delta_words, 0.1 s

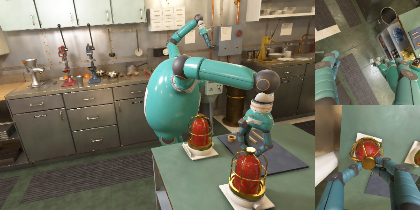R 297 408 574, -5 100 1, -49 -3 87, 20, tips 0 -18 145, 12 23 146, -12 15 145. L 420 179 1731, 34 90 -28, -29 -18 -94, 126, tips 0 75 145, 12 -74 147, -12 -74 147. Base. Camera 617, -2 37 93, 100 6 0

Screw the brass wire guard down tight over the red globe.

R right 1 down 3 near 3 cw 26 close 15t500522490i500480493m500486494 L right 0 B500500500
